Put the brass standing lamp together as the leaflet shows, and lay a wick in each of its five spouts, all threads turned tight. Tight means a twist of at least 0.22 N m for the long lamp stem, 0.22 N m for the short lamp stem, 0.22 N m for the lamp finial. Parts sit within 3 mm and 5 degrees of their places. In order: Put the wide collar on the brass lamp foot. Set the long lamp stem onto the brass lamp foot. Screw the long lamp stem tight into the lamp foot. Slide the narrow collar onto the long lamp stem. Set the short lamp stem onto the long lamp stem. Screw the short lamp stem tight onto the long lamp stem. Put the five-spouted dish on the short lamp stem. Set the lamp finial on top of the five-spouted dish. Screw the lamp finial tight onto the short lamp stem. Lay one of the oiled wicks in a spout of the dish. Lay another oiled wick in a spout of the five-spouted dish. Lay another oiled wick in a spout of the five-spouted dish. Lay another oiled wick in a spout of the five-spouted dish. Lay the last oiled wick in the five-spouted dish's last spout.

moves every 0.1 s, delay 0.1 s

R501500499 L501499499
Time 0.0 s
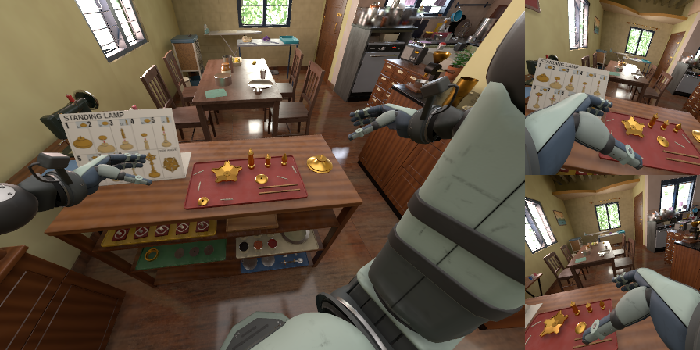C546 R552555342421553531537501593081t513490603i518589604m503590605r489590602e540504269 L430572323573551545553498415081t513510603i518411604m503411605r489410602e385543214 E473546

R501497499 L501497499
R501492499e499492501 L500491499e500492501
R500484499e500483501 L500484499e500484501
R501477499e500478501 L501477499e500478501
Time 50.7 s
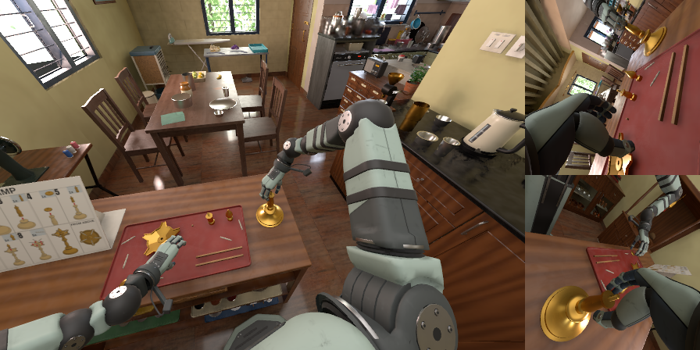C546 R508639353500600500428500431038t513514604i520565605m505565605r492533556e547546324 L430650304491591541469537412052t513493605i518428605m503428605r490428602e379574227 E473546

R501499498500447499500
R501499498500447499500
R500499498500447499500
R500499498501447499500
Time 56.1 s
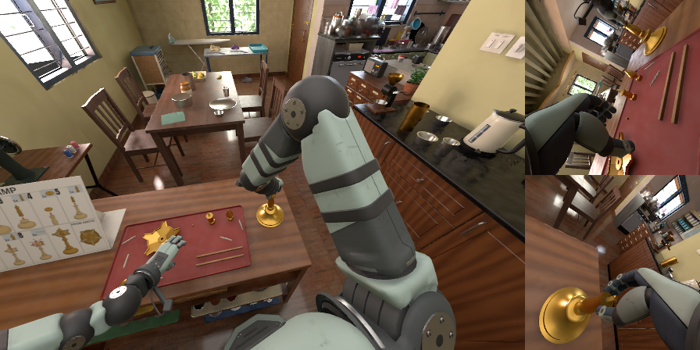C546 R508639353500600499565500576021t513522604i521556606m506556605r492535547e514534308 L430650304491591541469537412052t513493605i518428605m503428605r490428602e379575227 E473546

R502499499500554501500t501508499i499496499m499496499
R502499499500554501500t500501500i500501500m500501500r500499500
R501499499500540500500t500500499r500499500
R501499499499518500500t501500500i500501500
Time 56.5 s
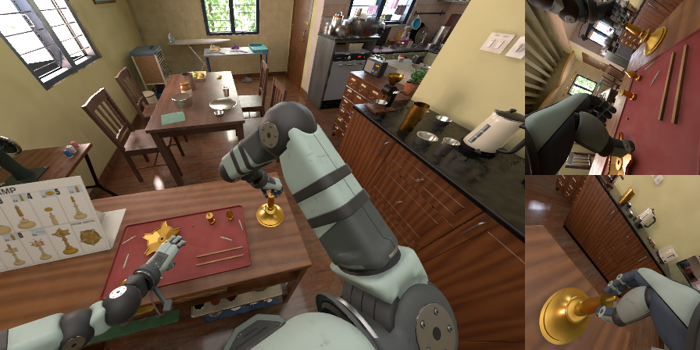C546 R508639353500600500599500517023t513521605i520556605m506556606r492536547e510542311 L430650304491591541469537412052t513493605i518428605m503428605r490428602e379575227 E473546

R502499499499490500500t501500500i500501500m500501500
R502500498500465500500t501499500i500502500m500501500
R502500498501451500500t500495500i500506500m500505500r500500501
R501500498500447500500t499492500i500508500m500507500r500499504e515476492
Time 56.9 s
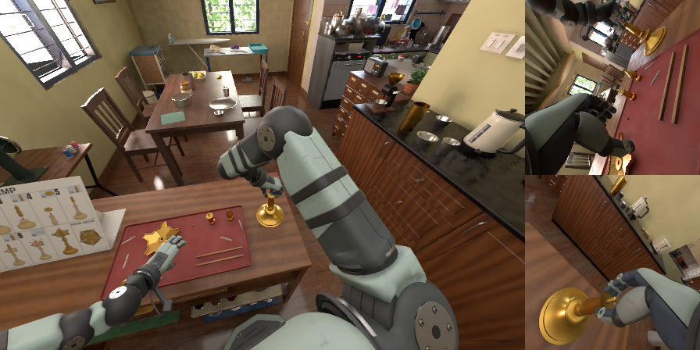C546 R508639353500600500597500524026t514519605i521558606m506558606r492535547e510541311 L430650304491591541469537412052t513493605i518428605m503428605r490428602e379575227 E473546

R501500499500446500500t499495500i499506500
R501500500500446500500r500499505
R501500500500447500500r500499505
R501500500500448501500r500500504
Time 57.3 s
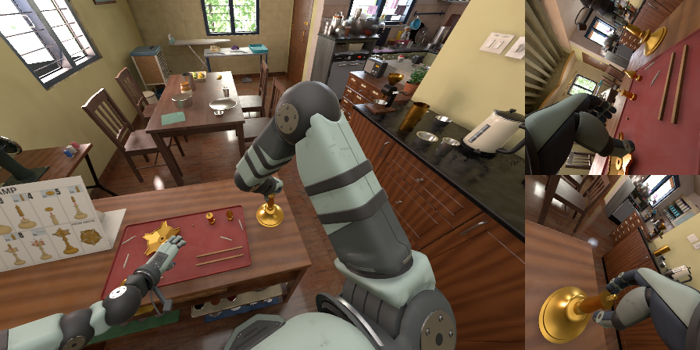C546 R508639353501600499543500590039t513513605i520565606m506565606r492534552e521529308 L430650304491591541469537412052t513493605i518428605m503428605r490428602e379575227 E473546

R501500499500450501500t500501500
R502499499501453500500e552496508
R502499500501455500500r500500501
R501500500500455500500
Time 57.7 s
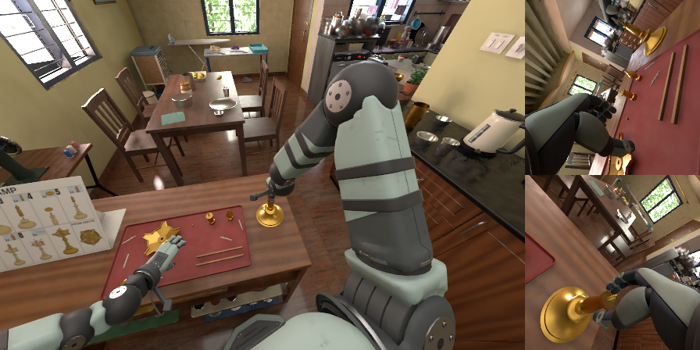C546 R507639353501600499481501598039t513514605i520565606m506565606r492534555e536527310 L430650304491591541469537412052t513493605i518428605m503428605r490428602e379575227 E473546

R501500500500454500500
R501500500500452500500
R501500500500448501500
R500500500500446500500
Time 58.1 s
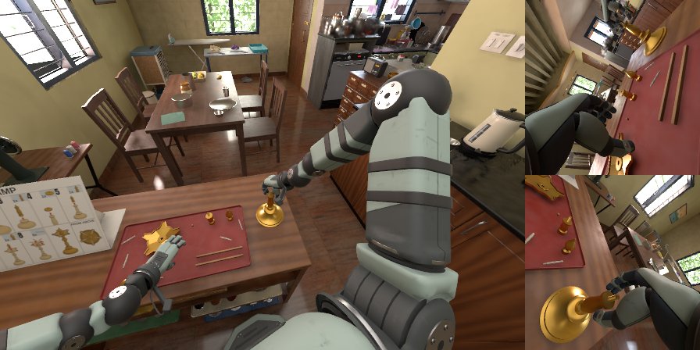C546 R507639353501600500419501558039t513514605i520565606m506565606r492534556e558532314 L430650304491591541469537412052t513493605i518428605m503428605r490428602e378574227 E473546

R501499500501446500500
R501500499500446500500
R501500499500446500500
R500499499500446500500
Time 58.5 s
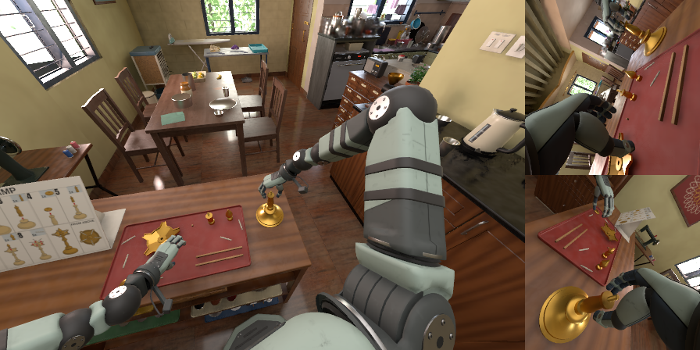C546 R507639353500600500400500493039t513514605i520565606m506565606r492534556e556538318 L430650304491591541469537412052t513493605i518428605m503428605r490428602e379574227 E473546

R500499498500447499500
R501499498500447499500
R501499498500447499500
R501500498500446499500
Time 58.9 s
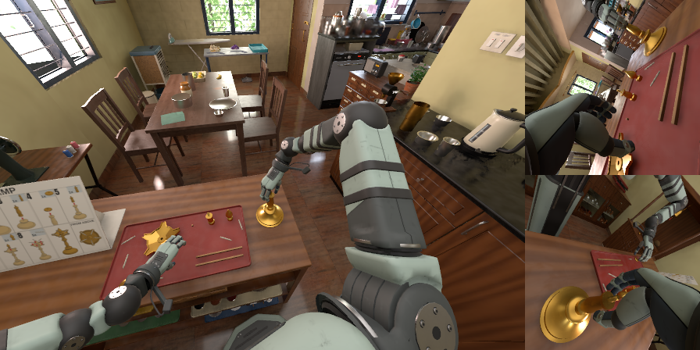C546 R507639353500600500435500424039t513514605i520565606m506565606r492534556e545547324 L430650304491591541469537412052t513493605i518428605m503428605r490428602e379574227 E473546

R500500498500446499500
R500499498500446500500
R500499498500447500500
R501499498501448499500
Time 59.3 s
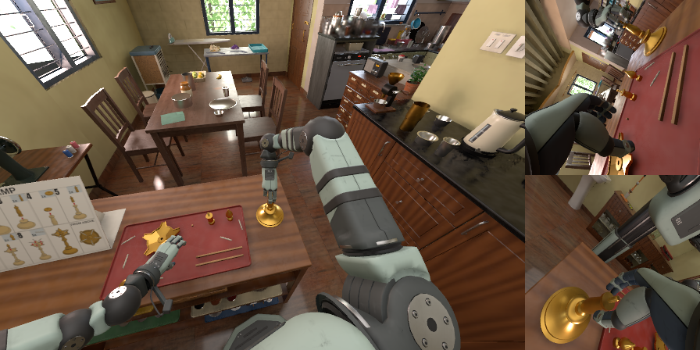C546 R508639353499600500518500402039t513514605i520565606m506565606r492534556e525556324 L430650304491591541469537412052t513493605i518428605m503428605r490428602e379574226 E473546

R501499498501449499500e445505479
R500499498500462499500
R500499498500482500500
R502499499500496500500
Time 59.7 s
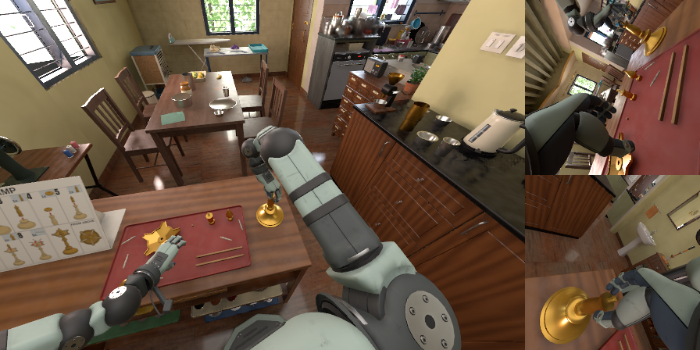C546 R508639353500600500573500431039t513514605i520565606m506565606r492534556e508557317 L430650304491591541469537412052t513493605i518428605m503428605r490428602e379575227 E473546

hold
hold
Ri500499500m499498500
Rt500504500i500496500m499495500
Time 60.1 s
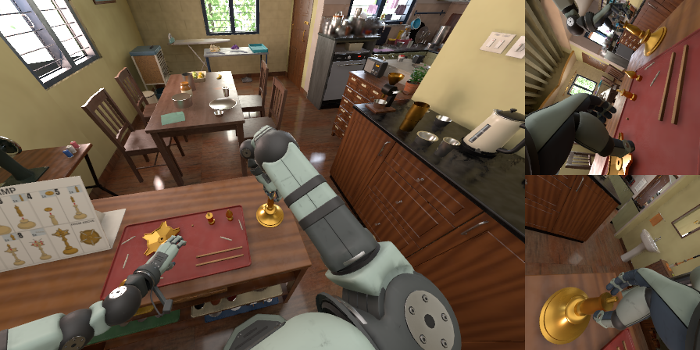C546 R507639353500600500573500432039t513514605i520565606m506565606r492534556e507557317 L430650304491591541469537412052t513493605i518428605m503428605r490428602e379574227 E473546

Rt500505500i500494500m500494500
Rt500505500i500494500m500494500
Rt500504500i500494500m500494500
Rt500504500i500494500m500494500
